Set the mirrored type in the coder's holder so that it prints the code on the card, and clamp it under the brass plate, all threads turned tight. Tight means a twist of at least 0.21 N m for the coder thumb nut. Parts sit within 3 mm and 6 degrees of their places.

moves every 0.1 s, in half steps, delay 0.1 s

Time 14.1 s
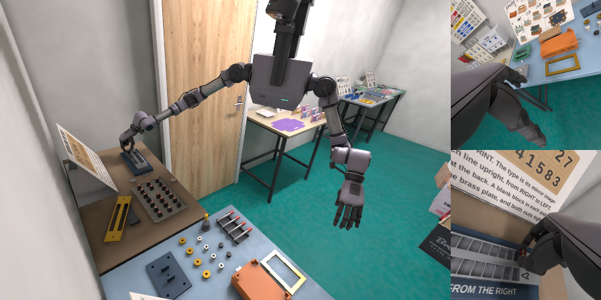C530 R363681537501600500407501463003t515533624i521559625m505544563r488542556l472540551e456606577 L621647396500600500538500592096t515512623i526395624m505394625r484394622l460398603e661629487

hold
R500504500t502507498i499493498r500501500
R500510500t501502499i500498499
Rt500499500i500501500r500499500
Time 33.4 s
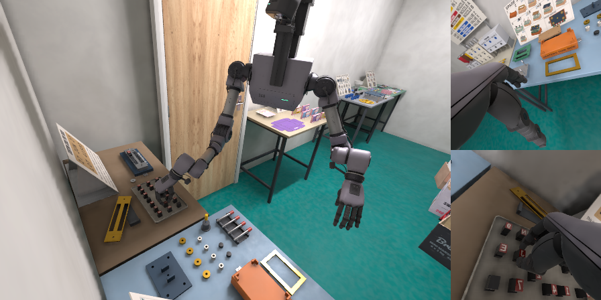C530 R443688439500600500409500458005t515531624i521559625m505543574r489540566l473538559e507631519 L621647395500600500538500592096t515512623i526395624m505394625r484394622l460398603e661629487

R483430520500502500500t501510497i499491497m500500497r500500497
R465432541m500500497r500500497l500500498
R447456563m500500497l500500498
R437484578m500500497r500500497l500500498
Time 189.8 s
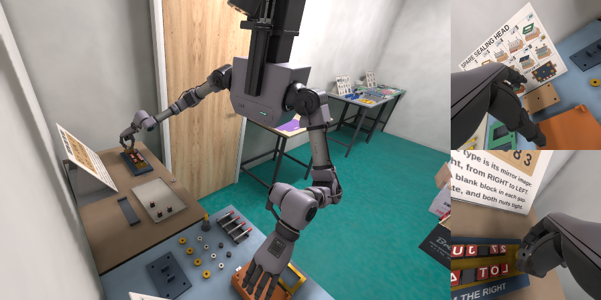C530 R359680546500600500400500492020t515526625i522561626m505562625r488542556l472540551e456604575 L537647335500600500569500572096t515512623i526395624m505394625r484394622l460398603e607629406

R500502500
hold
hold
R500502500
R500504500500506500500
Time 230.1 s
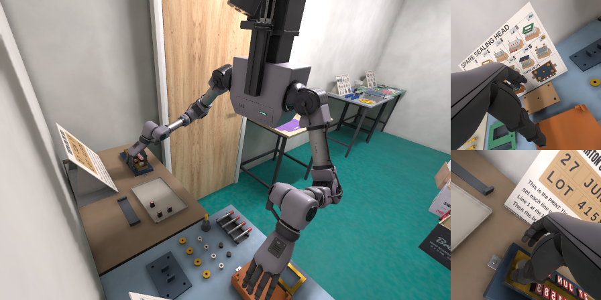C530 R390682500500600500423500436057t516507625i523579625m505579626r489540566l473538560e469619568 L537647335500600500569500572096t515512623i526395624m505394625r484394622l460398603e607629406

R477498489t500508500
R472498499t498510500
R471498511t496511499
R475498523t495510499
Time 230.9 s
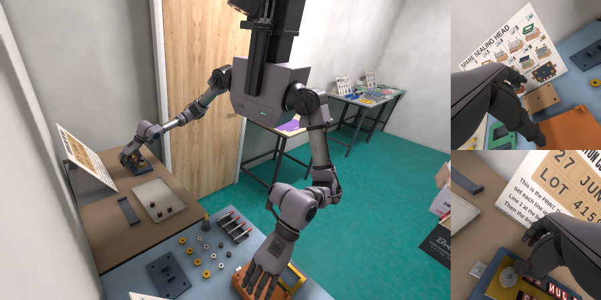C530 R383681501500600500423500437041t518523623i523579625m505579626r489540566l473538560e465618566 L536647335500600500569500572096t515512623i526395624m505394625r484394622l460398603e607629406

R526504515t496489501
R528504503t500487502
R529504491t502488501
R522502480t505491501
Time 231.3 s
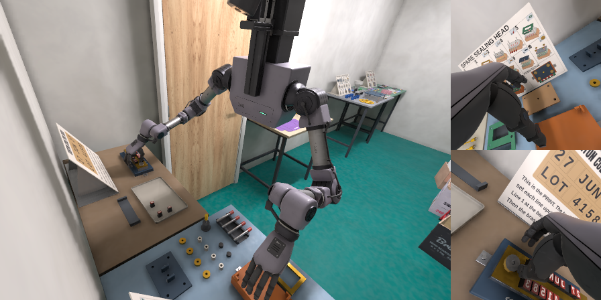C530 R386682505500600500423500436044t509520623i523579625m505579626r489540566l473538560e467616571 L536647335500600500569500572096t515512623i526395624m505394625r484394622l460398603e607629406

R517500476t507496501
R512500483t506501501
R513500493500498500500t505503500
R510500503500488500500t502505500
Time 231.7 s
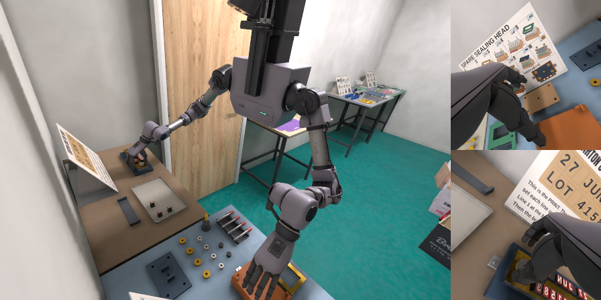C530 R391682501500600500423500436056t514508625i523579625m505579626r489540566l473538560e470618570 L537647335500600500569500572096t515512623i526395624m505394625r484394622l460398603e607629406

R505500509500476500500t500505500
R501500512500468500500
R501500510500464500500
R501500510500464500500
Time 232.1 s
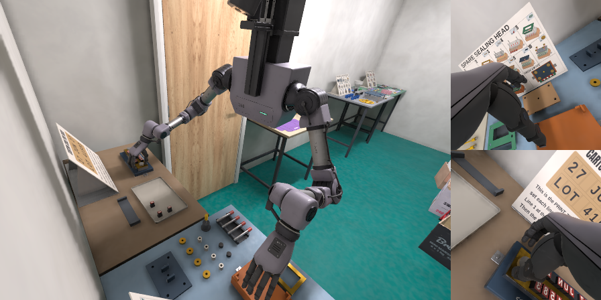C530 R392682502500600500434500425051t516513625i523579625m505579626r489540566l473538560e467614573 L537647335500600500569500572096t515512623i526395624m505394625r484394622l460398603e607629406

R501502512500464498500
R501502512500464498500
R501500510500464500500
R501500508500468500500t499500499
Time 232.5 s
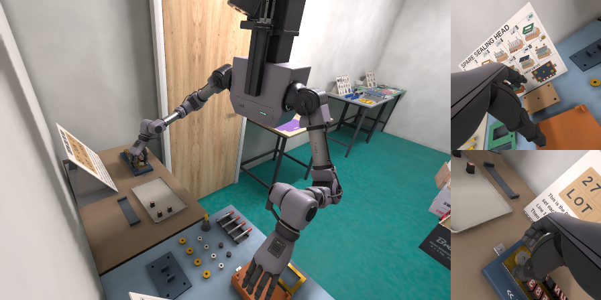C530 R392682504500600500456500410050t516514625i523579625m505579626r489540566l473538560e461608575 L537647335500600500569500572096t515512623i526395624m505394625r484394622l460398603e607629406

R501500508500474500500
R500500504498486500500
hold
hold
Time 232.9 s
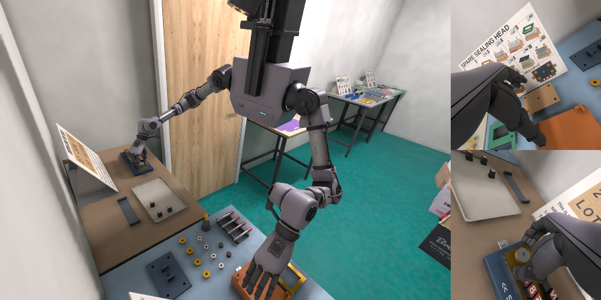C530 R392682506500600500473500404050t515514624i523579625m505579626r489540566l473538560e458605575 L537647335500600500569500572096t515512623i526395624m505394625r484394622l460398603e607629406

Rt500502501i500498500m500498500
Rt500505501i500495500m500495500
Rt500505500m500494500
Rt500505500i500495500m500495500
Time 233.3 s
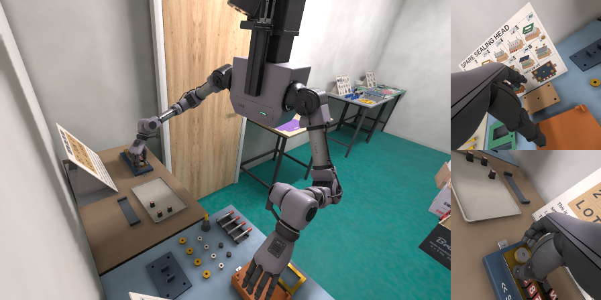C530 R392682506500600499473499404044t515517625i523576625m505576626r489540566l473538560e458605575 L537647335500600500569500572096t515512623i526395624m505394625r484394622l460398603e607629406

Rt500505500i500495500m500494500
Rt500504500i499495500m500494500
Rt500505500i499495500m500494500
Rt500505500i499494500m500494500
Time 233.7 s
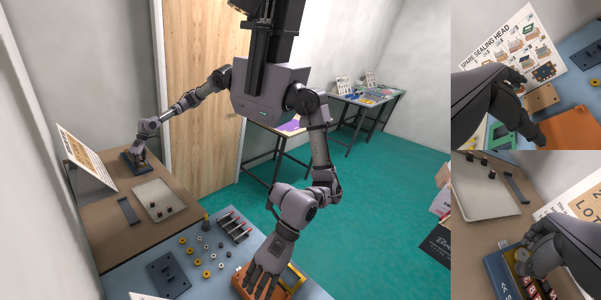C530 R392682506500600499473499404032t515522625i523570625m505568626r489540566l473538560e458605575 L537647335500600500569500572096t515512623i526395624m505394625r484394622l460398603e607629406

Rt500505500i499494500m500494500
Rt500506500i499494500m500494500
Rt500500499i499494500m500494500
Rt500503499i500498499m500499499
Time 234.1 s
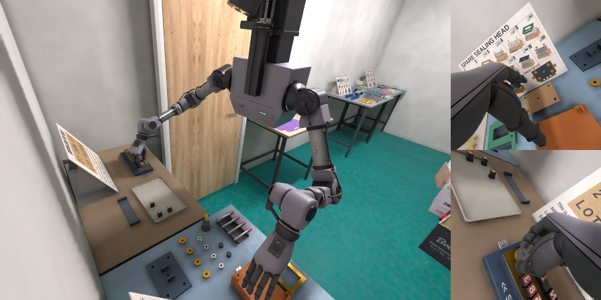C530 R392682506500600500473500404022t515525625i522564626m505562626r489540566l473538560e458605575 L537647335500600500569500572096t515512623i526395624m505394625r484394622l460398603e607629406

Rt501514497i500494498m500495498r500500499l500500499
Rt503525493i499490496m500491495r500500497l500500497
R500500500502504500500t504532489i499486495m500487494
R500500500502532500500t503530489i499485495r500500497
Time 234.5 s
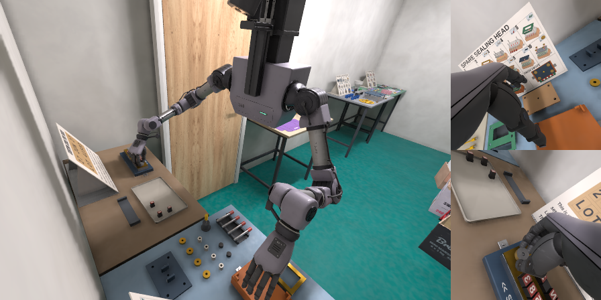C530 R392682506500600500473500404019t515527624i522563625m505560625r489540564l473538558e458605575 L537647335500600500569500572096t515512623i526395624m505394625r484394622l460398603e607629406

R502500500500564500500r500500497l500500498
R502500500498580500500t504529489l500500498
R500500498500586500500i499485494r500500497l500500498
R500500498500586502500t507528490m500487494r500501497l500500498
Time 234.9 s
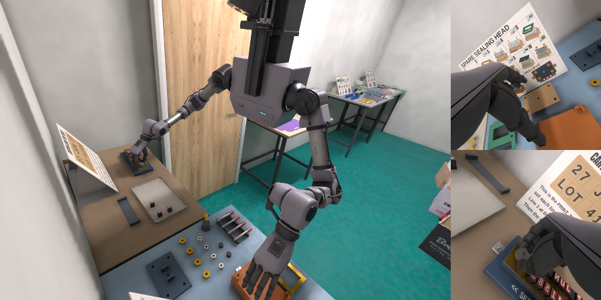C530 R392682506501600500434501425018t512529624i522563625m505560625r489540560l473538555e465609577 L537647335500600500569500572096t515512623i526395624m505394625r484394622l460398603e607629406

R500500498500588502500
R498500500500586502500t508529489i499485495r500501498l500501498
R498500500500586500500
R500498500502586500500
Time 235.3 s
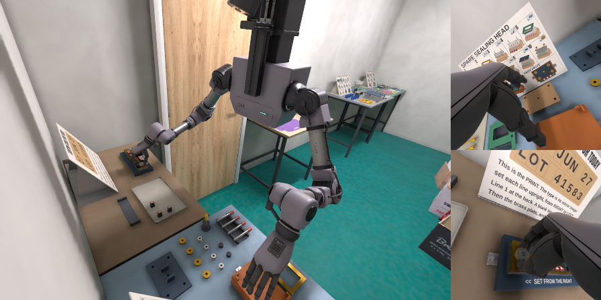C530 R392682506500600500404500472018t512528624i522562625m505560625r488541558l473538553e476622569 L537647335500600500569500572096t515512623i526395624m505394625r484394622l460398603e607629406

R500500498502582500500r500501499l500501499
R500502500500556500500
R500504502500526498500t512530489i499487495r500501499l500501499
hold
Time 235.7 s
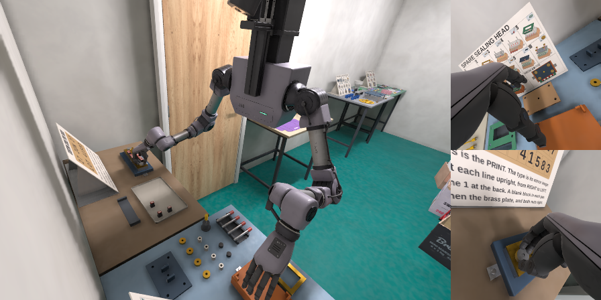C530 R392682506498600500403499524017t509528624i522561625m505560626r488542556l472539552e480632554 L537647335500600500569500572096t515512623i526395624m505394625r484394622l460398603e607629406

hold
R500504500t510525492i499489496m500490495r500501500
Rt504510498i500496499m500496498r500501500
R500504502t499500500i500501500m500501500r500499500
Rt500499500r500499500
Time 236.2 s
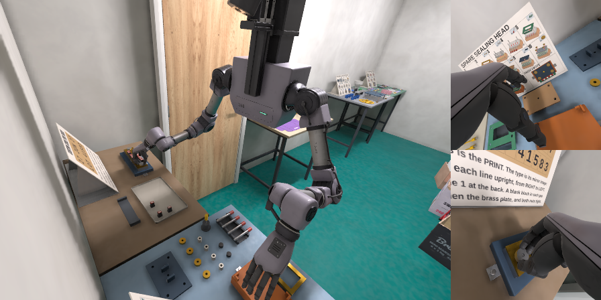C530 R392682507498600501404498526018t511527624i522561625m505560625r488543556l472540551e481633552 L537647335500600500569500572096t515512623i526395624m505394625r484394622l460398603e607629406

Ri500501500m500502500
Rt501500500i500501500
Rt501498499i500503500m500505500
Rt502496499i501506500m500511500r500499503l500499502
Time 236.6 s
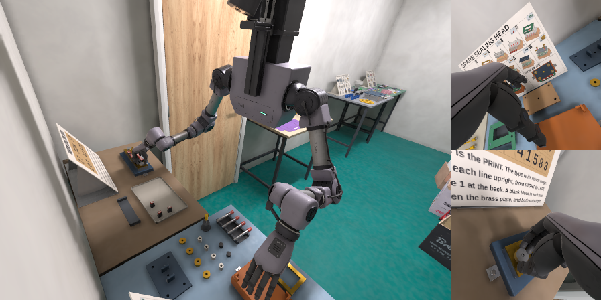C530 R392681507499600500404499527022t510525625i522563625m505560625r488542556l472540551e480632553 L537647335500600500569500572096t515512623i526395624m505394625r484394622l460398603e607629406

Rt504494500i501508500m500516501r500499505l500499504
Rt504497500m500517501r500499505l501498505
Rm500517503r500499506l500499505
Rt501501500m500517503r500499505l500499504
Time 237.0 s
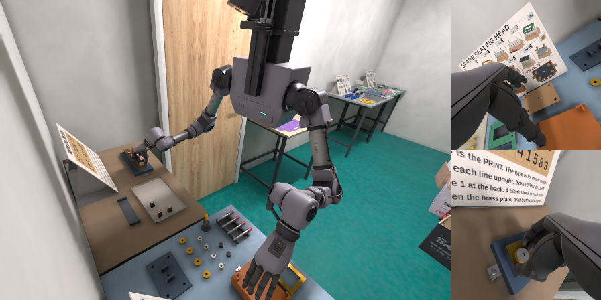C530 R392681506499600500404499527033t514520624i523571625m505565622r489541561l473538556e480633552 L537647335500600500569500572096t515512623i526395624m505394625r484394622l460398603e607629406

Ri500501500m500517504
Rm500518504r500500502
R498506504m500518505l500500501
R499504506m500517505
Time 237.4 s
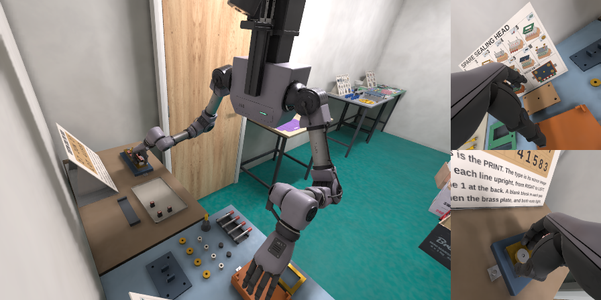C530 R392681506499600500404499527035t515521624i523572625m505570622r489540565l473538559e480633552 L537647335500600500569500572096t515512623i526395624m505394625r484394622l460398603e607629406

R501500506m500517505
R499492508
R497486508500496498500m500515504
R493486505500468498500
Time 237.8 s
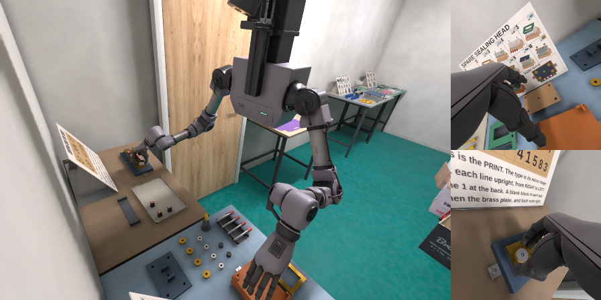C530 R393680506499600500404500527037t515521624i523572625m505573625r489540566l473538560e480632553 L537647335500600500569500572096t515512623i526395624m505394625r484394622l460398603e607629406

R494494503500434498500m500510502
R500500502500416500500m500498499
R504500500500414500500m500489498
R502500496500412500500m500487497
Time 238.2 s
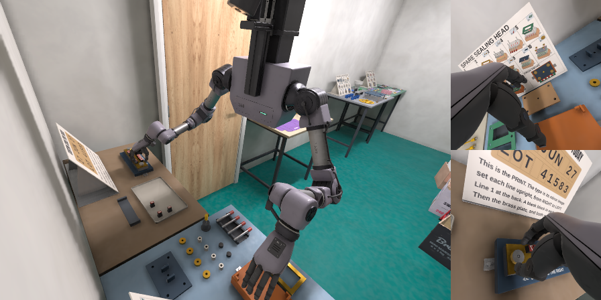C530 R392678507500600500401500489043t515521624i523572625m505585628r489540566l473538560e476624566 L537647335500600500569500572096t515512623i526395624m505394625r484394622l460398603e607629406

R500500498498414498500m500491498
R500500500498414498500
R498500500498412500500
R498502500500416500500
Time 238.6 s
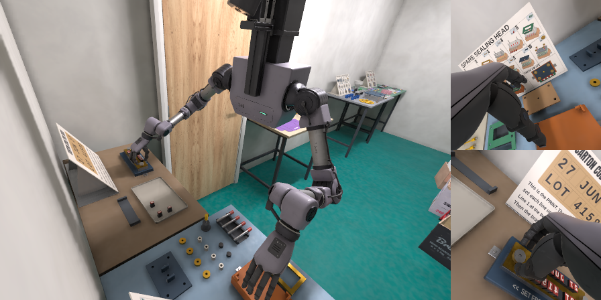C530 R393678506500600501432501427037t515521624i523572625m505573625r489540566l473538560e466609578 L537647335500600500569500572096t515512623i526395624m505394625r484394622l460398603e607629406

R498504498500422500500
R500508498498444500500
R500514498
R502516500
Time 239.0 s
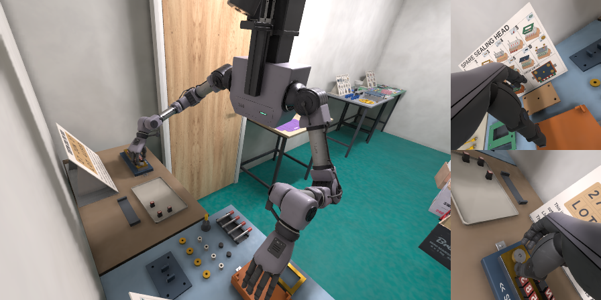C530 R392680506499600500472500404036t515521624i523572625m505572625r489540566l473538560e457602577 L537647335500600500569500572096t515512623i526395624m505394625r484394622l460398603e607629406

R500512498500498500500
R500506500500498500500
R500502500
hold
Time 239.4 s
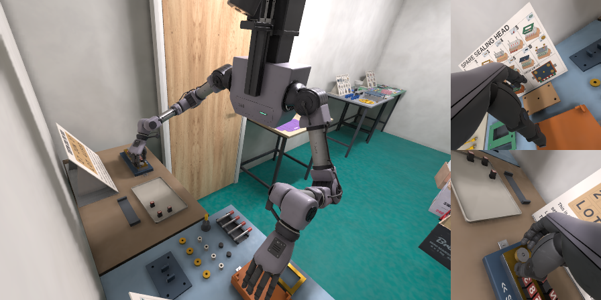C530 R392682506500600500473500404036t515521624i523572625m505572625r489540566l473538560e458605575 L537647335500600500569500572096t515512623i526395624m505394625r484394622l460398603e607629406

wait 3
Rt500501500i500498500m500498500
Rt500504500i500495500m500495500
Rm500495500
Rt500504500i500495500m500495500
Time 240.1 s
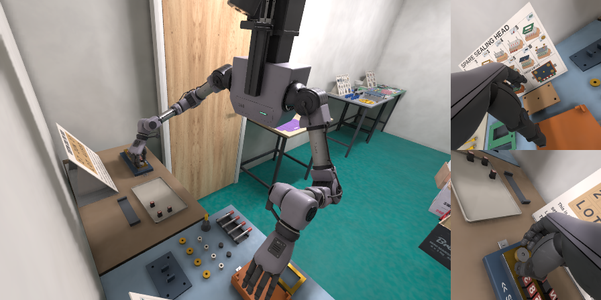C530 R392682506500600500473500404031t515523624i522569625m505569625r489540566l473538560e458605575 L537647335500600500569500572096t515512623i526395624m505394625r484394622l460398603e607629406

Rt500504500i500495500m500495500
Rt500499500i500495500m500495500
Ri500495500m500495500
Ri500495500m500495500
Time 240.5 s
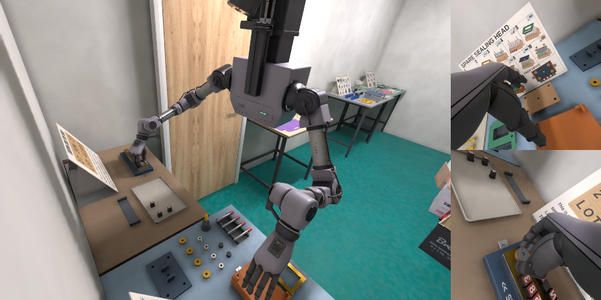C530 R392682506500600500473500404024t514525624i522564625m505564625r489540566l473538560e458605575 L537647335500600500569500572096t515512623i526395624m505394625r484394622l460398603e607629406

Ri500500499m500495500
Ri500501500m500497500
Rt501509498i500494498m500497498l500500499
Rt502519496i499489498m500492496r500500497l500500497
R500502502500510500500t502517496i499490497
R500502502502540500500t502519496i499489497m500491496r500500497l500500497
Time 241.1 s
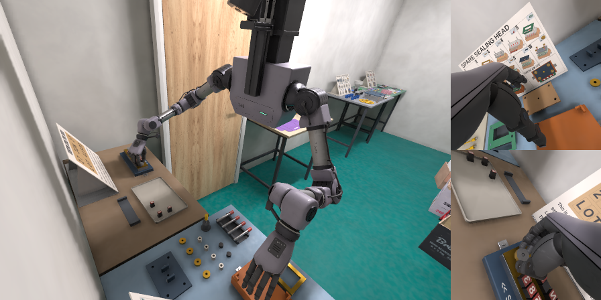C530 R392682506500600500473500404020t514526624i522561626m505559625r489540564l473538558e458605575 L537647335500600500569500572096t515512623i526395624m505394625r484394622l460398603e607629406

R502502500502570500500t503521494i499488496m500490495r500500497l500500498
R502500500500582500500t505524492i499487495m500488494l500500498
R500500502498584500500t507527491i499487495m500486493r500500497l500500498
R498500504500584502500m500484492r500501497l500501498
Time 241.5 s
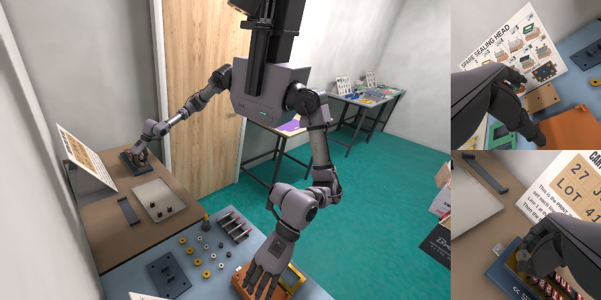C530 R393682505501600500437501422019t512526624i522559625m505561626r489540561l473538555e465610576 L537647335500600500569500572096t515512623i526395624m505394625r484394622l460398603e608629406

R497500506502586502500l500501498
R497500506502584500500t508526491r500501498l500501498
R497500508502576500500
R499500506502546500500t511526491i499487495r500501498l500501499
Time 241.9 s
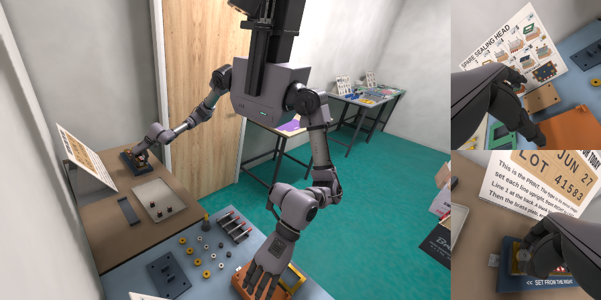C530 R392682506500600500402500479018t510527623i522560625m505560625r488541558l473539552e476622568 L537647335500600500569500572096t515512623i526395624m505394625r484394622l460398603e607629406

Rt511526491i499486495m500487494l500501499
R502500500500504500500
hold
Rt513526491r500501500
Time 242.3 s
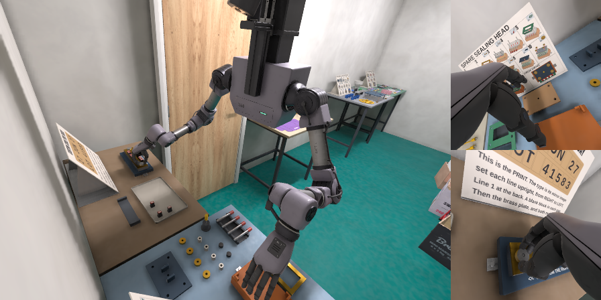C530 R392682506500600500400500492018t509527623i522560625m505560625r488542556l472540551e478627563 L537647335500600500569500572096t515512623i526395624m505394625r484394622l460398603e607629406

Rt509517496i499491497m500491496
R500502502t502504499i500498499m500498499r500499500
Rt500499500i500501500m500501500r500499500
R502500502
R502498502t501500500i500501500m500501500
R500494502t501500500i500501500m500501500
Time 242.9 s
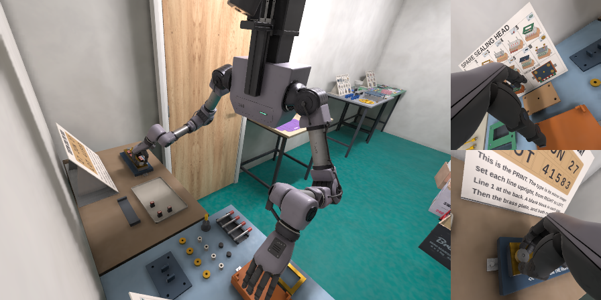C530 R392682506500600500400500492022t509525624i522562625m505561625r488542556l472540551e478626563 L537647335500600500569500572096t515512623i526395624m505394625r484394622l460398603e607629406

R500488502t501497500i500503500m500503500
R500482500t503493500i501509499m500510499r500499504l500499503
R498478504t504495501i501510500m500510500r500499505l501498505
R484480518t504498501i501507500r500498506l501498505
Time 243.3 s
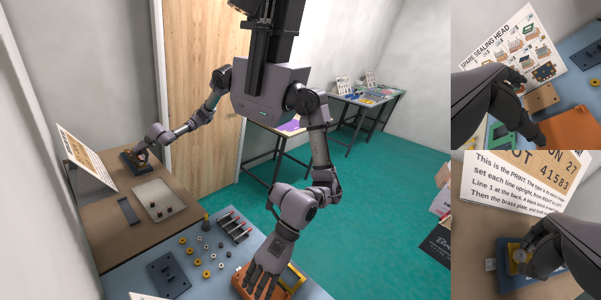C530 R392680507500600500400500492029t510522624i522566625m505566625r488541557l472539552e477625565 L537647335500600500569500572096t515512623i526395624m505394625r484394622l460398603e607629406

R467482539t503502500i500502500m500502500r500499506l500499505
R451490559
R442496570r500500503
R439500576l500500501
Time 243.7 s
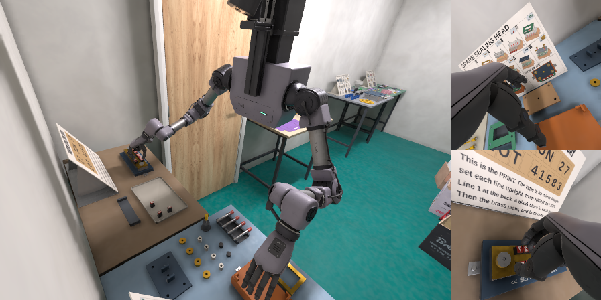C530 R388676512500600500400500492037t514521624i523572625m505572625r489540564l473537558e470616572 L537647335500600500569500572096t515512623i526395624m505394625r484394622l460398603e608629406

R437500575
R437500575
R437500575
R439500576
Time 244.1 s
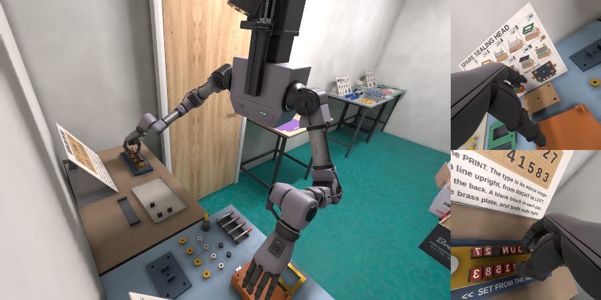C530 R374676528500600500400500492036t515522624i523572625m505572625r489540566l473537559e461603579 L537647335500600500569500572096t515512623i526395624m505394625r484394622l460398603e608629406

R444502570
R456514553
R472524533
R488530515
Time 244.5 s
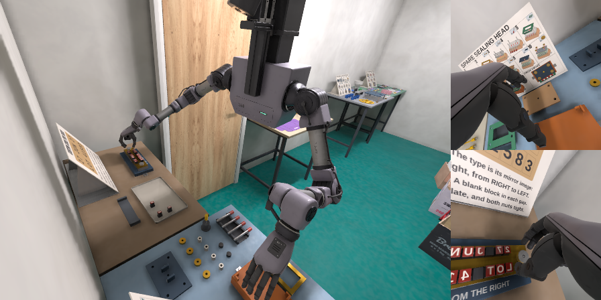C530 R361677545500600499400500492036t515522624i523572625m505572625r489540566l473537559e456600578 L537647335500600500569500572096t515512623i526395624m505394625r484394622l460398603e608629406

R498524504
R500512498
hold
R500500500
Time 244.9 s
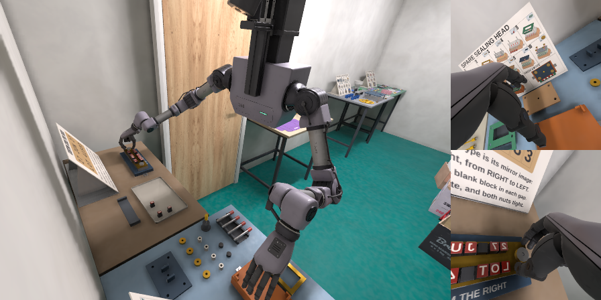C530 R360682546500600499400500492036t515522624i523572625m505572625r489540566l473537559e457605574 L537647335500600500569500572096t515512623i526395624m505394625r484394622l460398603e607629406

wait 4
R500500498
hold
hold
hold
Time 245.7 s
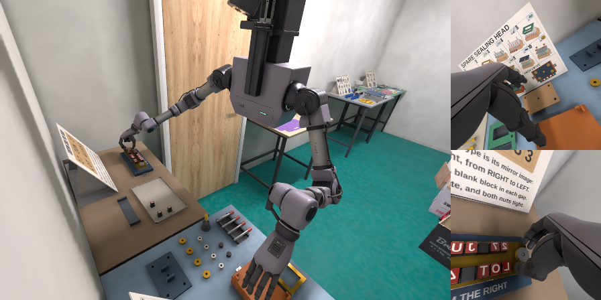C530 R360682546500600500400500492036t515522624i523572625m505572625r489540566l473537559e457606574 L537647335500600500569500572096t515512623i526395624m505394625r484394622l460398603e607629406

Rt500501500i500498500m500498500
Rt500504500i500496500m500496500
Rm500496500
Rt500504500i500496500m500496500
Rt500503500i500496500m500496500
Rt500498500i500496500m500496500
